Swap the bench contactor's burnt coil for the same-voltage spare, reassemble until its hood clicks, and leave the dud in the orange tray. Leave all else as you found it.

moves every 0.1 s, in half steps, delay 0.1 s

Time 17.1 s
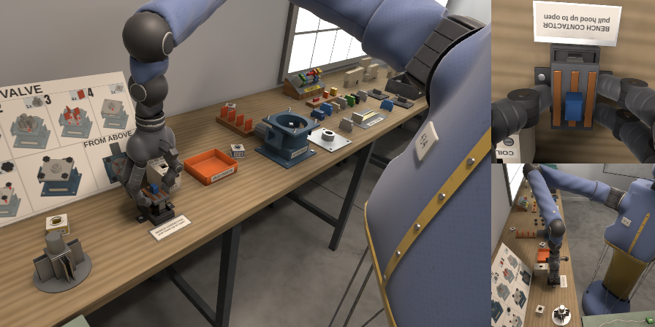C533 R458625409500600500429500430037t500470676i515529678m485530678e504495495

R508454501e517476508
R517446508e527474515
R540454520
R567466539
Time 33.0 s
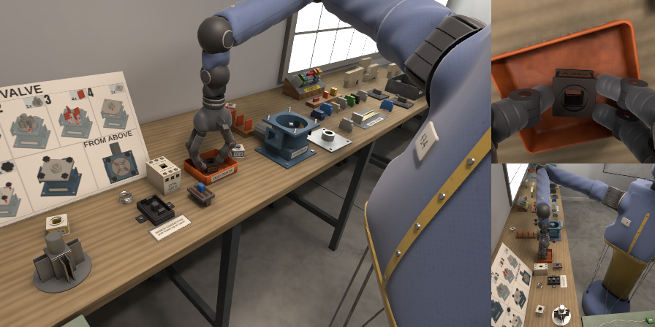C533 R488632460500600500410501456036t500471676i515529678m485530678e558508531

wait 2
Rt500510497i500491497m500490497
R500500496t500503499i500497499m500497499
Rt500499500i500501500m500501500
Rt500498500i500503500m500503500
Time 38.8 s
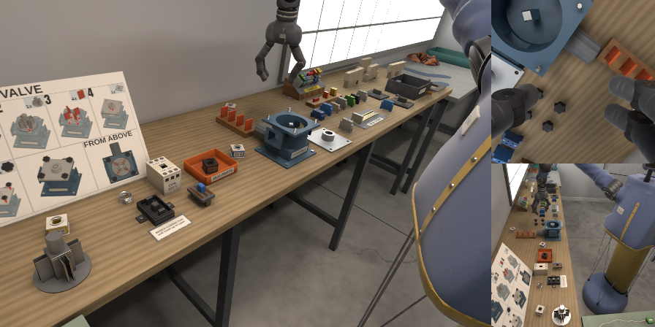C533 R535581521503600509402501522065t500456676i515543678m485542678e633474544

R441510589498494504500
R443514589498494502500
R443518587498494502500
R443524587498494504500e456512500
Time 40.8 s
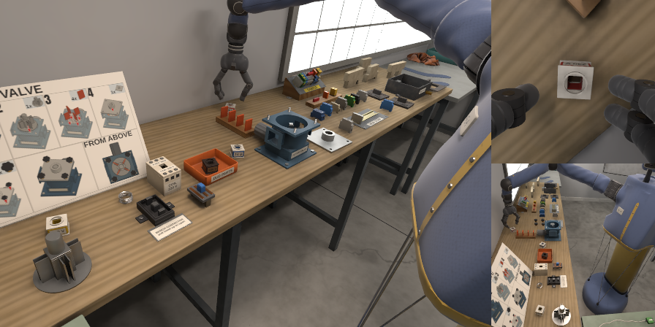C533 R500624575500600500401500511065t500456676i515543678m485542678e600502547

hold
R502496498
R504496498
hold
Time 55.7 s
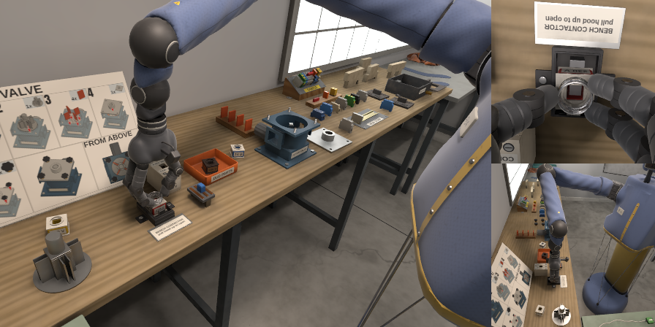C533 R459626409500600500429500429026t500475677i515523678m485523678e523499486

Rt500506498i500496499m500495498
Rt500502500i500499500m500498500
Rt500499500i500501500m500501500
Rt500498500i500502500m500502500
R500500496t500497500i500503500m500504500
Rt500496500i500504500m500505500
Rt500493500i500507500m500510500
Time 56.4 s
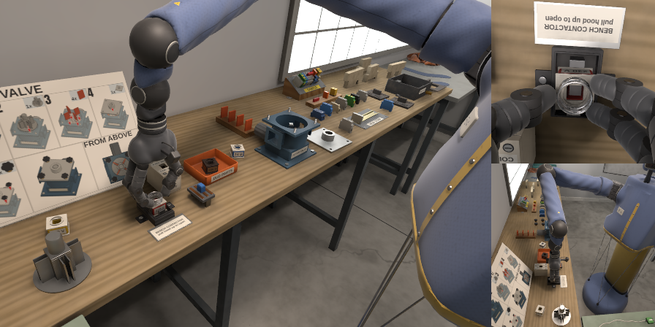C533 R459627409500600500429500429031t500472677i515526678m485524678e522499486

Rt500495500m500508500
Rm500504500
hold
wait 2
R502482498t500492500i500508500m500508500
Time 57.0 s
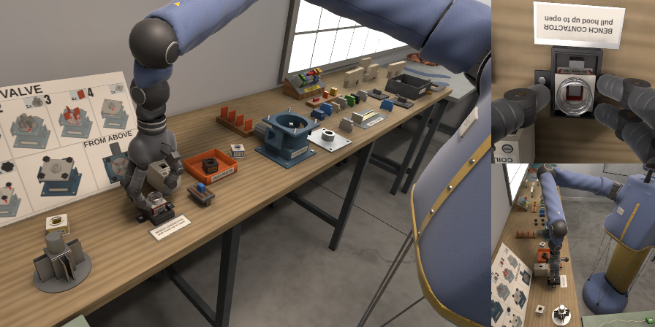C533 R459627409500600500429500429044t500466677i515532678m485533678e522499486

R508466503t500489500i500512500m500511500
R529460515
R554466527i500506500e534474542
R576476544
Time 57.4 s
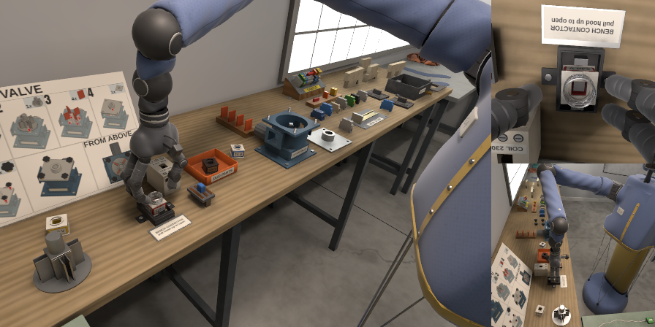C533 R461622410500600500429500429062t500457677i515541678m485541678e525496489

R590488549t500499500
R588502549
R573508539
R548516525e525506531
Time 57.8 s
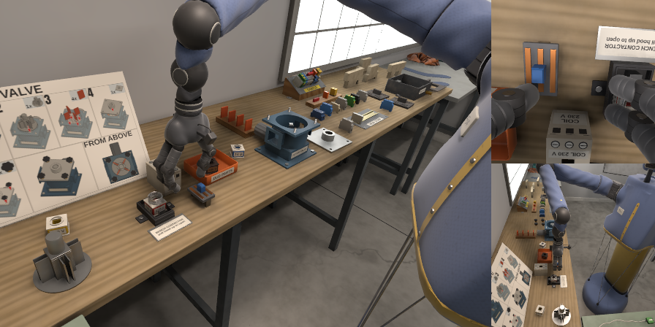C533 R479619420499600500429499429065t500456677i515543678m485543678e536493503

R527518513e511506513
R510510503e502510504
R504502498
hold
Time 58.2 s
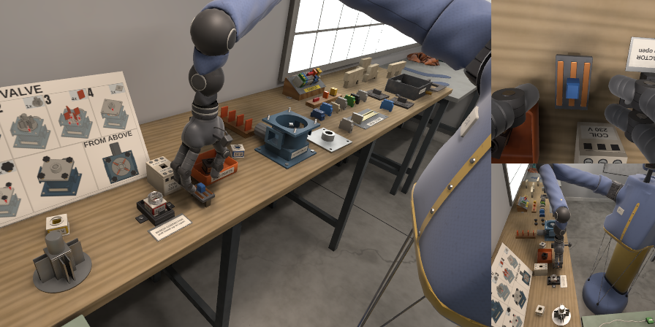C533 R485623424500600500429500429065t500456677i515543678m485543678e539495507

hold
R500508498t500504500i500496500m500496500
R500522498t500505500i500495500m500495500
R500538498t500505500i500495500m500495500
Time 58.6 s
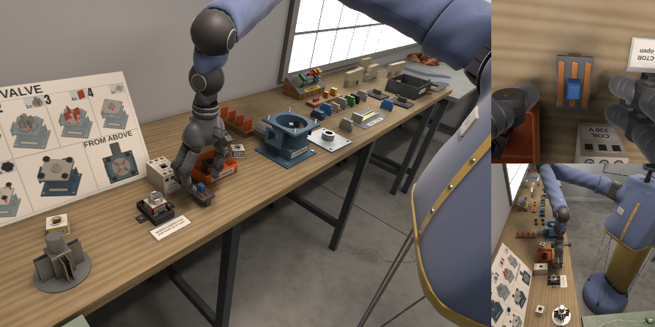C533 R485623424500600500429500429065t500456677i515543678m485543678e539495507

R500542498t500502500i500499500m500499500
R500536498t500505499i500496500m500496500
R500522500t500502500i500499500m500499500
R502510498t500505499i500496499m500496499
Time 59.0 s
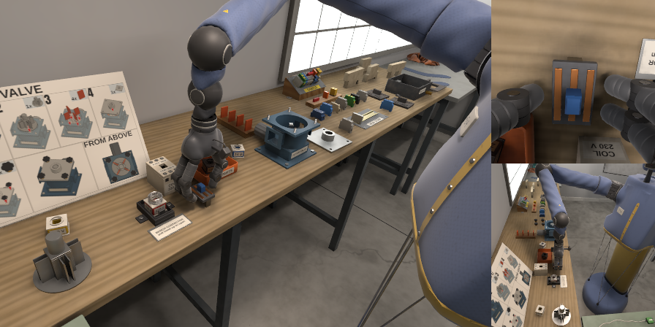C533 R485632424500600500429500429056t500461677i515539678m485539678e537501507

Rt500499500i500499500m500499500
hold
Ri500501500m500501500
Rt500504500i500496500m500496500
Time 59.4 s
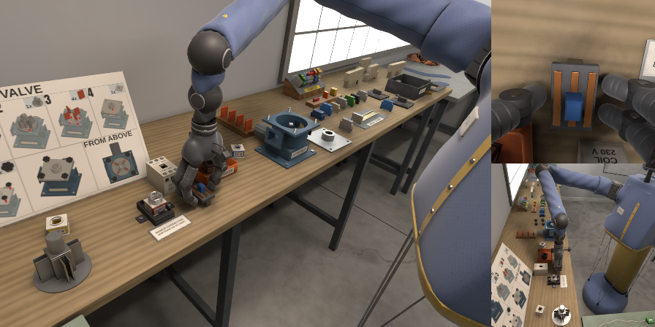C533 R485633424500600500429500429052t500462676i515536678m485536678e537502507

Ri500495500m500495500
R502498498
Rt500505500i500495500m500495500
Ri500495500m500495500
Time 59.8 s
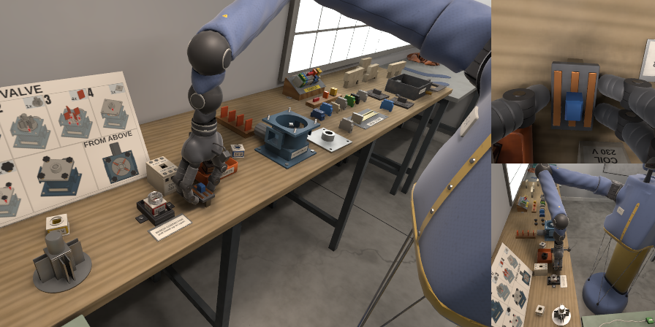C533 R485633424500600500429500429043t500466676i515532678m485532678e537502507

Rt500504500i500495500m500495500
Rt500502500i500499500m500499500
Rt500508498i500495499m500495499
Rt500514496i500491497m500491497
Rt500515495i500489497m500489497
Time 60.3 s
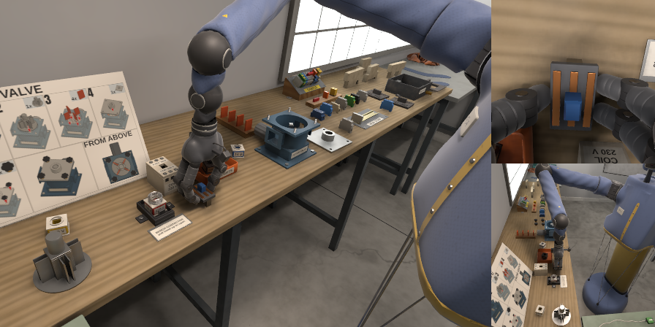C533 R485633424500600500429500429039t500468677i515530678m485530678e537502507

R500496498t500515496i500488497m500488497
R500482498e502488498
R498464496t500515496e504476496
R493438491e507462495
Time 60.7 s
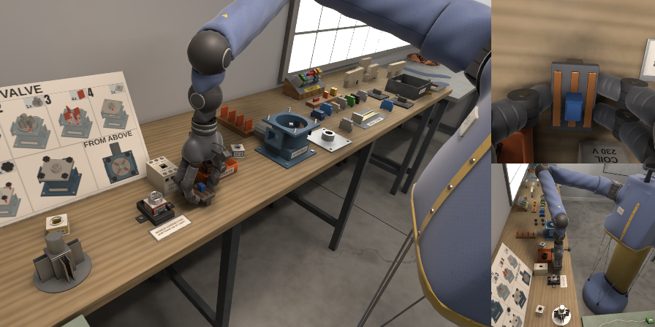C533 R485632425500600500429500429037t500470676i515529678m485529678e537501507

R481420484
R459420472
R440440460
R423466450e456486437
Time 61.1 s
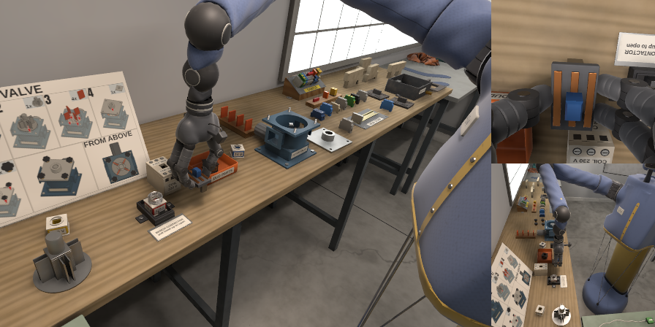C533 R481618422499600500429499429037t500470676i515529678m485529678e537492504

R415486447e449498431
R424504450e450510435
R442510460
R464516474
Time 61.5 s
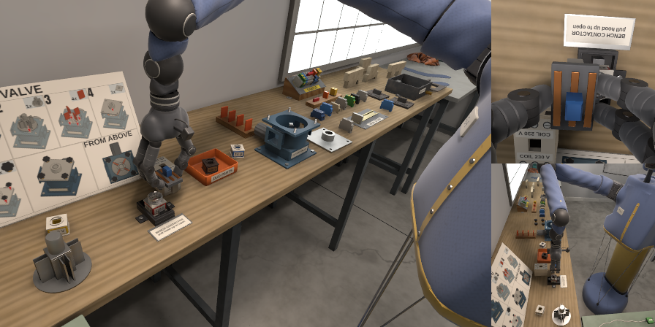C533 R464615412501600500429500429037t500470676i515529678m485529678e528491491

R481514488
R494508495
R500502496
hold
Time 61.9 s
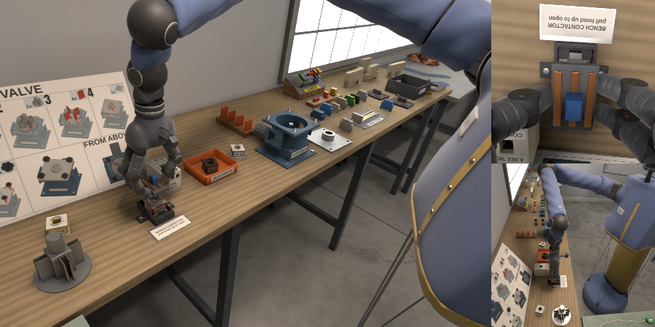C533 R458618409500600500429500429037t500470676i515529678m485530678e524494486

hold
R502502496500502500500
R502506496
R500514496
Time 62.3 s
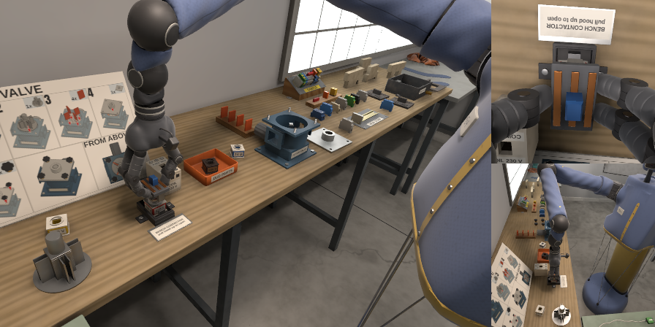C533 R459619408500600500429500430037t500470676i515529678m485530678e524494486

R500520498
R502520498
R502516498
R500510496
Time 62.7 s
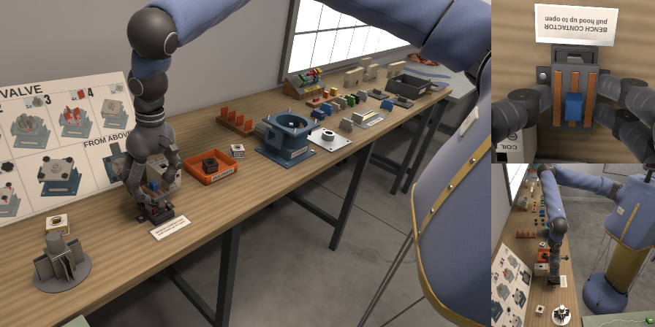C533 R459623409500600500429500430037t500470676i515529678m485530678e523497486

R500506496
hold
R502500498
hold
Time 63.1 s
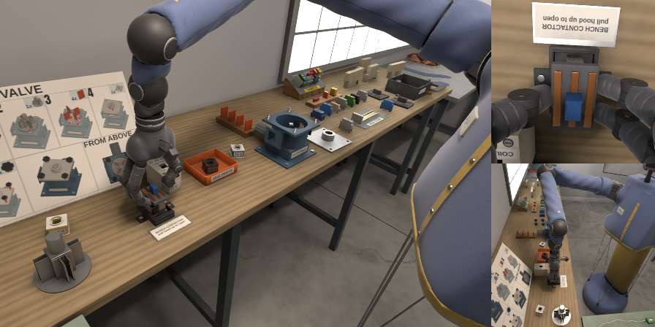C533 R458625408500600500429500430037t500470676i515529678m485530678e522498486

hold
Rt500511497i500491498m500491498
R502502498t500504499i500497499m500497499
Rt500499500i500501500m500501500
Rt500498500i500502500m500502500
Rt500497500i500503500m500503500
Rt500496500i500504500m500504500
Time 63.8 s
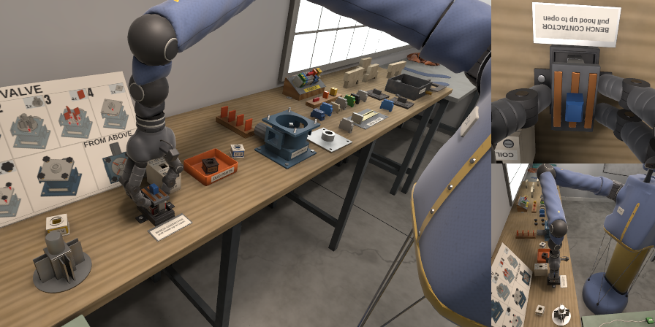C533 R459625408500600500429500430041t500468677i515532678m485532678e522499486

Rt500492500i500506500m500506500
R500496496t500494500
Rm500503500
R500494498t500497500i500503500m500503500
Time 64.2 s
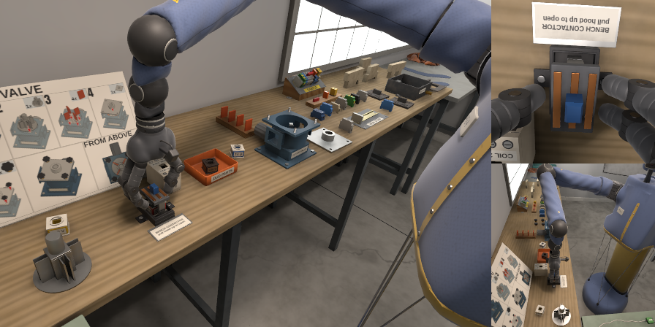C533 R459625408500600500429500430054t500461677i515537678m485537678e522499486

R502482498t500489500i500511500m500511500
R502466498t500487500i500513500m500513500e504478496
R502448500
R501438506
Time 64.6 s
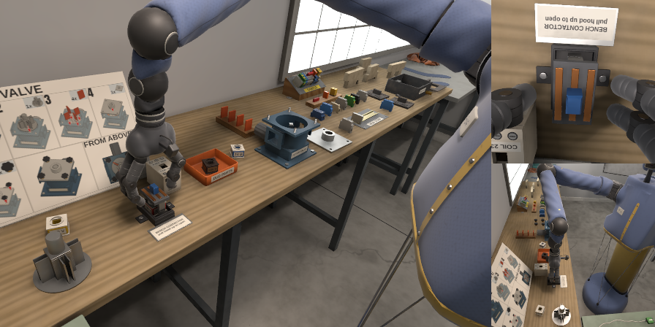C533 R459621409500600500429500430074t500451677i515547678m485547678e523496486

R501446532
R500462562
R497480588e537486548
R498494598
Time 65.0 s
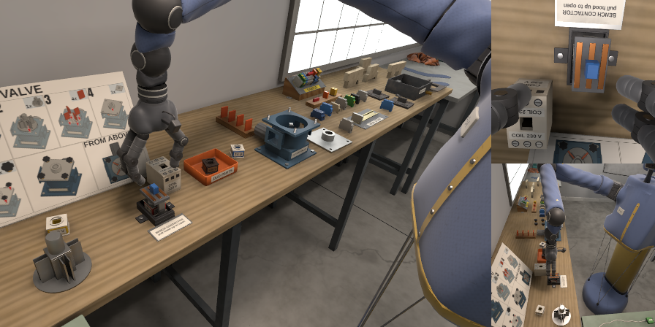C533 R458611418500600500429499430080t500448677i515550678m485550678e528490491

R499504590
R499514574
R499520546
R500520520
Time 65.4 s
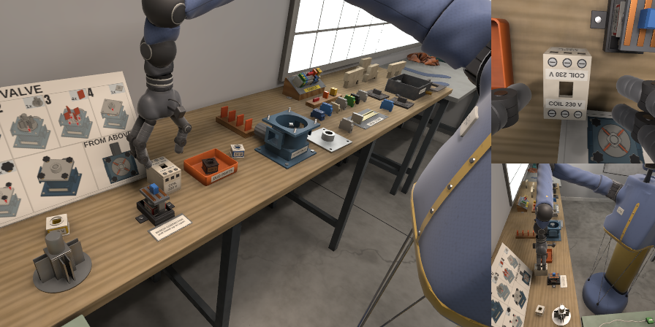C533 R458613436500600499429499430080t500448677i515550678m485550678e536490501

R501512506
hold
hold
hold
R500512498t500505500i500495500m500495500
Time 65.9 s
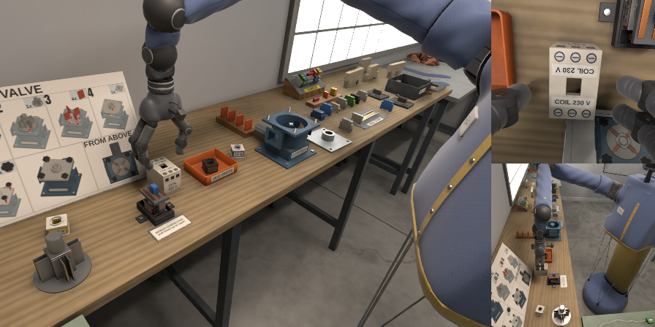C533 R458616438500600499429500430080t500448677i515550678m485550678e537492503

R500528498
R500546498t500505500i500495500m500495500e486528495
R500554498t500502500i500499500m500499500e486530495
R500546496t500507499i500495499m500495499
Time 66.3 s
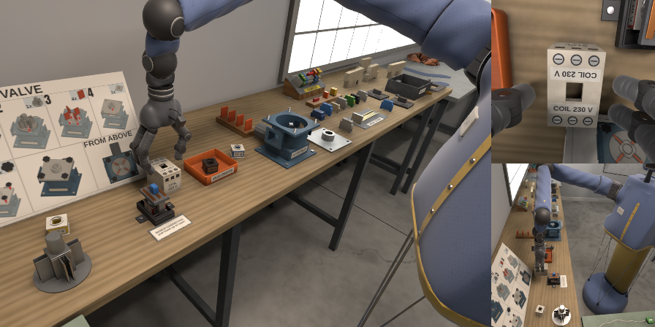C533 R458622438500600500429500430072t500452677i515546678m485546678e535495503

R502530496t500503500i500498500m500498500
R502512496t500508499i500493499m500493499
Rt500498500i500501500m500501500
Ri500501500m500501500
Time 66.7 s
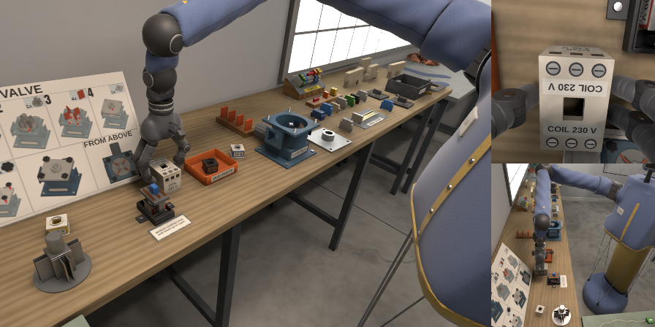C533 R458629438500600500429500430063t500457676i515543678m485543678e534500502

hold
Rt500504500i500496500m500496500
Rt500505500
Ri500495500m500495500
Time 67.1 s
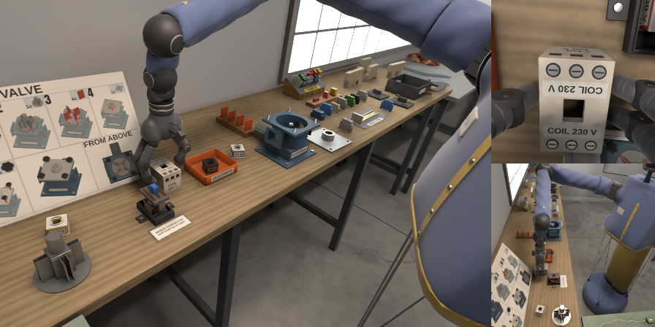C533 R458629438500600500429500430065t500456676i515543678m485543678e534500502

Rt500504500i500495500m500495500
Rt500504500i500495500m500496500
Rt500504500i500495500m500495500
Rt500507499i500495499m500495499
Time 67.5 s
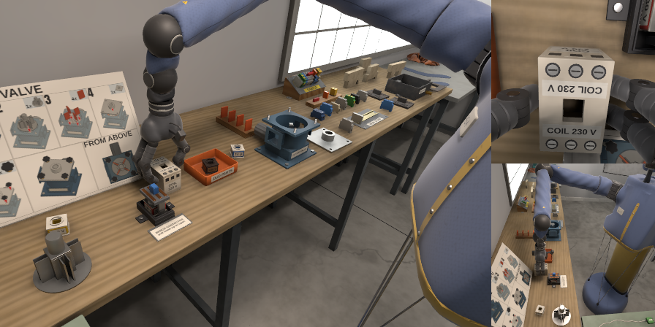C533 R458629438500600500429500430054t500461676i515537678m485537678e534500502

Rt500523493i500483496m500483496
Rt500538485i500471491m500471491
Rt500542482i500467489m500467489
R500494498t500542482i500465488m500465488
R500478498
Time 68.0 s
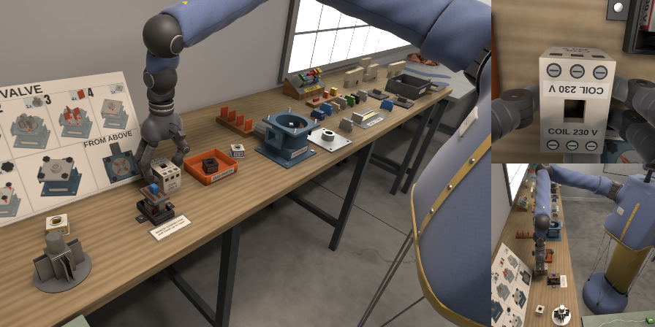C533 R458629438500600500429500430049t500465675i515536678m485536678e534500502

R502456496
R503424490
R502400478e509444489
R500396456
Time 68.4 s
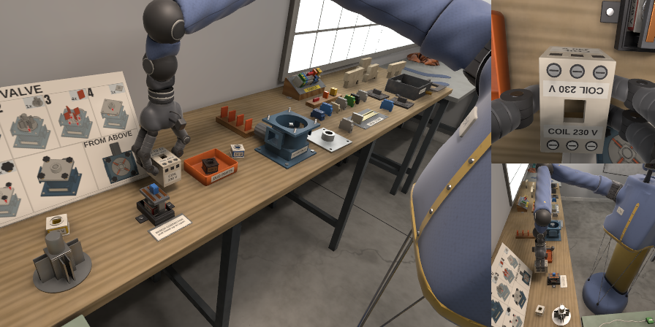C533 R458619437500600499429499430049t500465675i515536678m485536678e535495503

R503414432
R503448408
R504484394e456496437
R504514402e456510441
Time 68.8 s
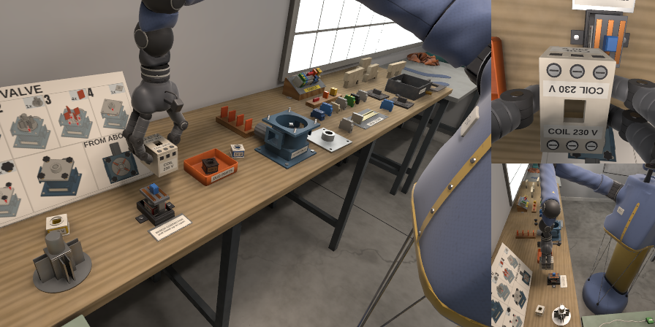C533 R458604422500600500429499430049t500465675i515536678m485536678e533486496

R503532424e462522456
R504536458
R504530484
R502516498
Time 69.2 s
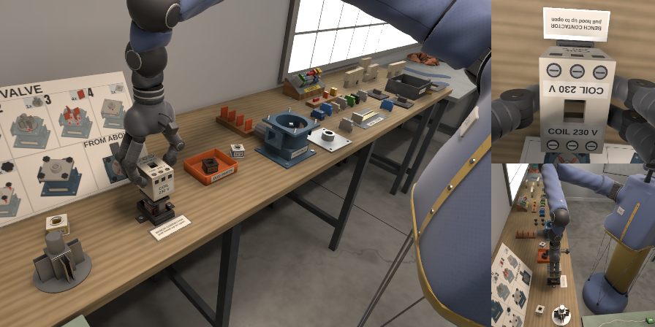C533 R459611409500600500429500430049t500465675i515536678m485536678e526488486

hold
hold
hold
hold
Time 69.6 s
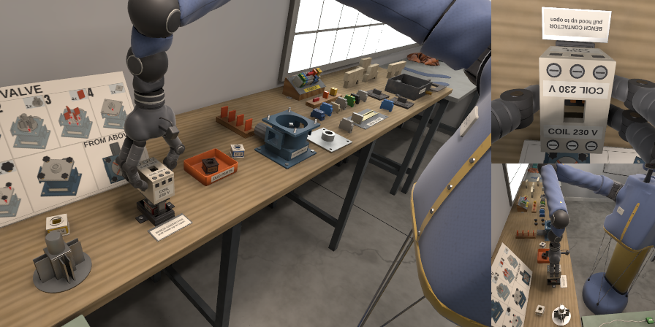C533 R459612409500600500429500430049t500465675i515536678m485536678e525490486

R500506498500498502500
R500516498498498502500
R500526498
R500532498
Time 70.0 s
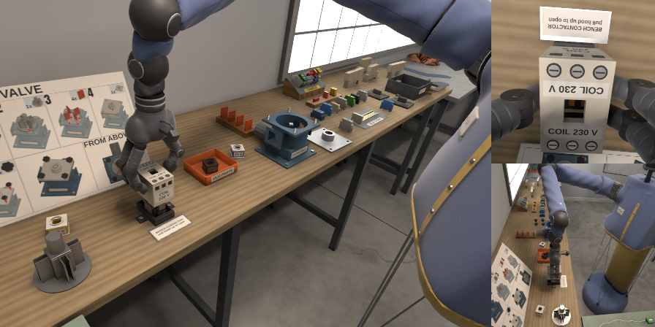C533 R459615408499600499429499429049t500465675i515536678m485536678e525491487

R502532498
R502526496
R502518496
R500512498500500502500e496508498
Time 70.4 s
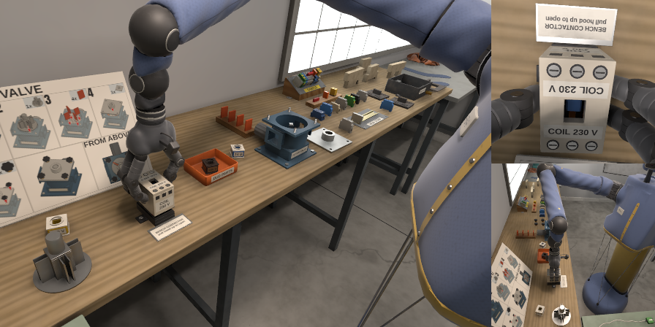C533 R459622409499600499429499429049t500465675i515536678m485536678e524496487

R500508498
R500504498
R500502498
R500500496
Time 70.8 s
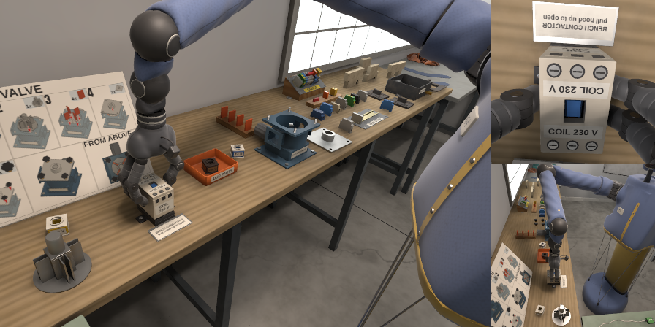C533 R458624409499600498429498429049t500465675i515536678m485536678e523497487

R503500494
R504500496
R506502499
R504502502
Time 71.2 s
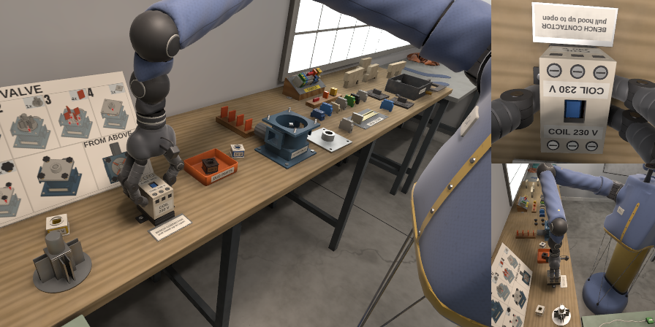C533 R458624408499600499429498429049t500465675i515536678m485536678e523497487

R502502500
R500504498
hold
hold
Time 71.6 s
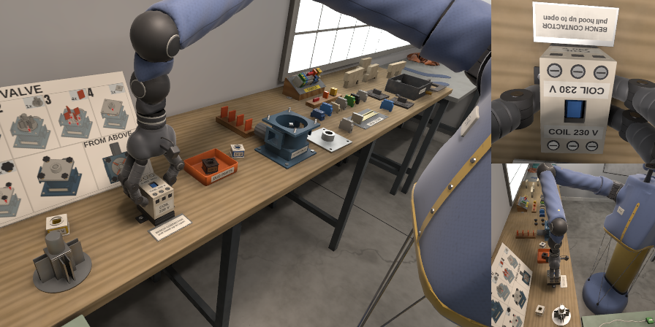C533 R458624409499600499429498429049t500465675i515536678m485536678e523497487

R502500498
R502498500
R502498500498502502500
R500500500
hold
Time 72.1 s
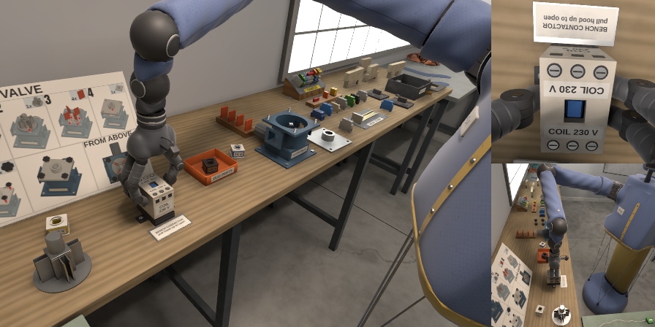C533 R458624409499600498429498430049t500465675i515536678m485536678e524497488

R500502496
R503502494
R506502497
R506502499
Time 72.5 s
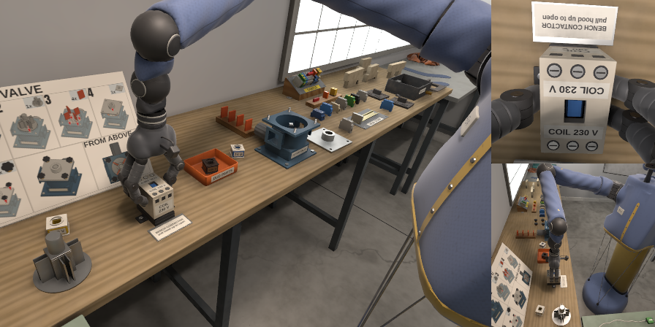C533 R458624409498600498429498430049t500465675i515536678m485536678e524498488

R504502500
R500500500
R500500498
hold
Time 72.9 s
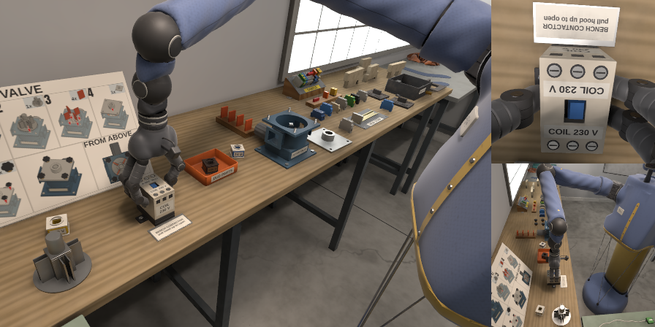C533 R459624409498600498429497430049t500465675i515536678m485536678e524498488

hold
R500506498
R502512498
R502518498
R502524498
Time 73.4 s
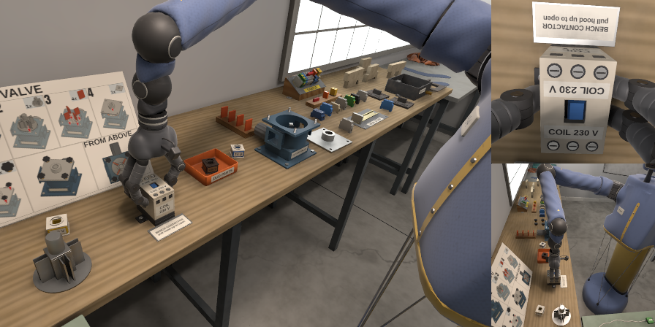C533 R459624409498600498429497430049t500465675i515536678m485536677e524498488

R500528498
R500530498
hold
hold
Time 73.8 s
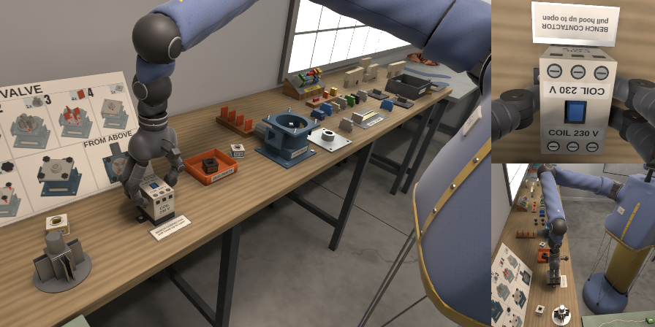C533 R459625409498600498429497430049t500465675i515536677m485536677e523499488

R502518498
R502506498
R502500498e502496500
R502494498
R502492498
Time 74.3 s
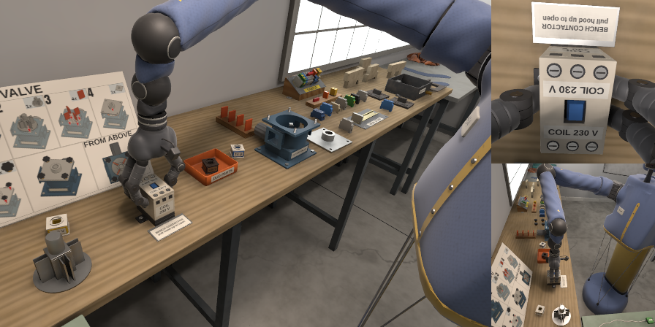C533 R459625409499600498429497430049t500465675i515536677m485536677e524499488

hold
hold
R502494498t500522494i500482496m500482496
Rt500499500i500499500m500499500
Rt500498500i500501500m500501500
